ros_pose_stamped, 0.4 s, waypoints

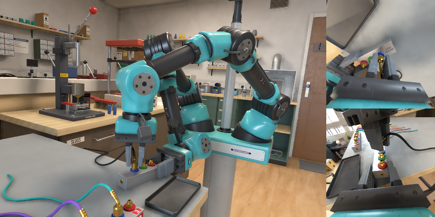R 694 -9 23, 96 -24 -12, -25 -97 0, 35. L 759 -32 60, 0 0 -100, 57 -82 0, 17. Camera 1176 273 268, -86 -48 -15, -50 87 6
right_pose: {position: {x: 0.6941, y: -0.0095, z: 0.0226}, orientation: {x: 0.742, y: -0.093, z: 0.659, w: 0.081}}
right_gripper: {position: 0.0347}
left_pose: {position: {x: 0.7585, y: -0.0323, z: 0.0600}, orientation: {x: 0.954, y: 0.301, z: 0.001, w: 0.001}}
left_gripper: {position: 0.0169}

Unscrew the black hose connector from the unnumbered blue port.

right_pose: {position: {x: 0.6940, y: -0.0093, z: 0.0226}, orientation: {x: 0.742, y: -0.093, z: 0.659, w: 0.081}}
right_gripper: {position: 0.0004}
left_pose: {position: {x: 0.7583, y: -0.0326, z: 0.0600}, orientation: {x: 0.817, y: 0.577, z: 0.001, w: 0.001}}
left_gripper: {position: 0.0091}
